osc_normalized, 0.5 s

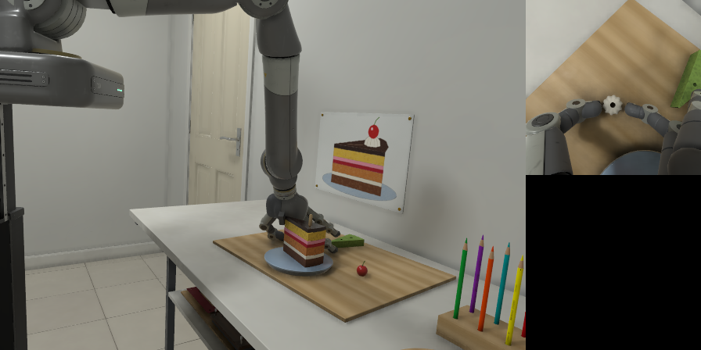R 587 321 21, 22 45 -86, 93 -36 4, 35, tips 0 -30 158, 30 124 157, 0 28 160, -30 125 157. Base. Camera 403 -747 365, 8 99 -15, 100 -8 6

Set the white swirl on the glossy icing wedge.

[0.001, 0.000, -0.002, 0.000, 0.000, 0.000, 0.67, 0.000, 0.032, -0.002, 0.000, 0.000, 0.000, 0.000, -0.033, -0.002, 0.000, 0.000, 0.000, 0.000, 0.000, 0.000]
